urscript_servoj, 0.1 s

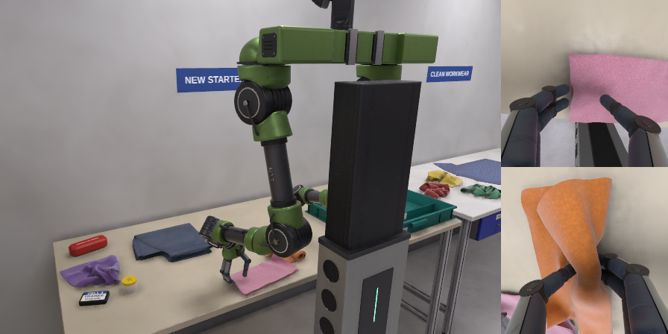R joints 4 8 67 57 -86 75, 487 -120 24, 0 29 -96, 1 -96 -29, 14, tips 0 -15 144, 12 16 145, -12 15 145. L joints 16 -21 102 45 -93 81, 295 188 39, -7 -11 -99, 12 -99 10, 44, tips 0 32 146, 12 -30 147, -12 -30 147. Torso joints 788. Base. Camera -757 761 815, 82 -49 -28, -51 -86 0
servoj([0.0758, 0.1333, 1.1762, 0.9869, -1.4959, 1.3078]) # right
rq_move(227) # right
set_thumb([0.000, -0.015, 0.144]) # right
set_index([0.012, 0.016, 0.145]) # right
set_middle([-0.012, 0.015, 0.145]) # right
servoj([0.2720, -0.3733, 1.7787, 0.7780, -1.6249, 1.4056]) # left
rq_move(165) # left
set_thumb([0.000, 0.032, 0.146]) # left
set_index([0.012, -0.030, 0.147]) # left
set_middle([-0.012, -0.030, 0.147]) # left
set_torso([0.788])
set_base([0.000, 0.000, 0.0000])

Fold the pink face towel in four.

servoj([0.0759, 0.1336, 1.1752, 0.9875, -1.4956, 1.3071]) # right
rq_move(255) # right
set_thumb([0.000, -0.007, 0.140]) # right
set_index([0.012, 0.010, 0.143]) # right
set_middle([-0.012, 0.010, 0.143]) # right
servoj([0.2723, -0.3749, 1.7823, 0.7844, -1.6272, 1.4057]) # left
rq_move(138) # left
set_thumb([0.000, 0.038, 0.146]) # left
set_index([0.012, -0.037, 0.147]) # left
set_middle([-0.012, -0.037, 0.147]) # left
